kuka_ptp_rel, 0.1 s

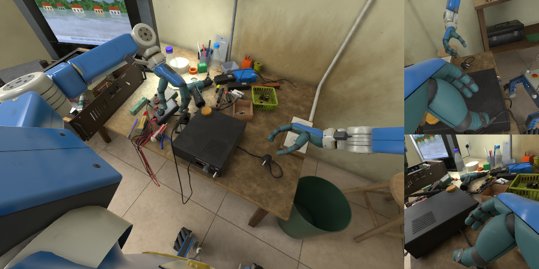R joints 93 45 -131 82 -141 -40 -64, 555 -47 708, -51 63 -59, 81 58 -7, 47, tips 15 16 125, 24 77 126, 7 78 125. L joints 44 67 -37 78 121 -93 -51, 504 313 785, -42 -11 -90, -24 97 -1, 40, tips 15 -19 124, 24 -75 126, 7 -74 126. Torso joints 428. Base. Camera 123 33 1212, 57 26 -78, 41 -91 0

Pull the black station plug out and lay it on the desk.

END
